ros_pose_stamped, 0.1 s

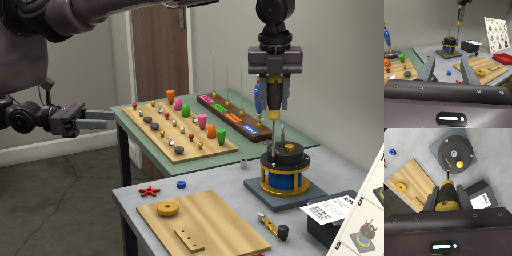R 445 -463 238, 0 0 -100, 59 -81 0, 33. L 297 -77 159, 50 -87 1, -87 -50 0, 49. Base. Camera -629 -1207 693, 69 63 -36, 67 -75 -4
right_pose: {position: {x: 0.4450, y: -0.4633, z: 0.2375}, orientation: {x: -0.950, y: -0.312, z: 0.001, w: 0.001}}
right_gripper: {position: 0.0327}
left_pose: {position: {x: 0.2973, y: -0.0775, z: 0.1593}, orientation: {x: 0.610, y: -0.353, z: 0.615, w: 0.353}}
left_gripper: {position: 0.0494}
base: {forward: 0.0000, left: 0.0000, turn_left: 0.000}

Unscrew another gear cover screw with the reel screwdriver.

right_pose: {position: {x: 0.4436, y: -0.4627, z: 0.2372}, orientation: {x: -0.998, y: -0.069, z: -0.001, w: -0.001}}
right_gripper: {position: 0.0000}
left_pose: {position: {x: 0.2974, y: -0.0774, z: 0.1592}, orientation: {x: 0.610, y: -0.353, z: 0.615, w: 0.354}}
base: {forward: 0.0001, left: 0.0000, turn_left: 0.000}
